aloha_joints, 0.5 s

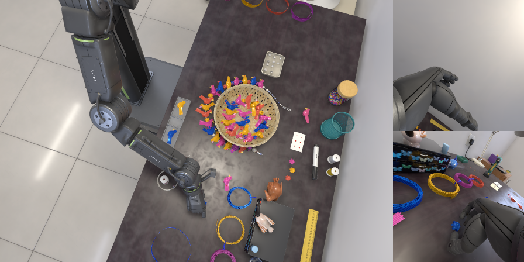R joints 10 39 -6 62 9 -46 73, 489 -551 755, 19 9 -98, 40 -91 0, 19, tips 14 18 90, 14 61 91, 5 37 62, -8 34 55, -18 33 50. L joints 52 16 -45 132 5 -69 137, 478 -65 1325, 33 -94 12, -94 -33 4, 81, tips 13 10 103, 18 -89 104, 3 -89 105, -11 -90 102, -24 -88 86. Torso joints 799. Camera 463 -578 1756, -8 27 -96, 95 32 1
[0.907, 0.274, -0.783, 2.311, 0.094, -1.197, 2.399, 1.00, 0.013, 0.010, 0.103, 0.018, -0.089, 0.104, 0.003, -0.089, 0.105, -0.011, -0.090, 0.102, -0.024, -0.088, 0.086, 0.171, 0.674, -0.104, 1.082, 0.163, -0.811, 1.277, 0.23, 0.014, 0.018, 0.090, 0.014, 0.061, 0.091, 0.005, 0.037, 0.062, -0.008, 0.034, 0.055, -0.018, 0.033, 0.050, 0.799]

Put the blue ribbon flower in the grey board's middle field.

[0.907, 0.275, -0.783, 2.310, 0.095, -1.196, 2.399, 1.00, 0.013, 0.010, 0.103, 0.018, -0.089, 0.104, 0.003, -0.089, 0.105, -0.011, -0.090, 0.102, -0.024, -0.088, 0.086, 0.189, 0.658, -0.112, 1.040, 0.147, -0.784, 1.279, 0.23, 0.014, 0.019, 0.090, 0.014, 0.060, 0.091, 0.005, 0.037, 0.062, -0.009, 0.034, 0.055, -0.018, 0.033, 0.050, 0.799]
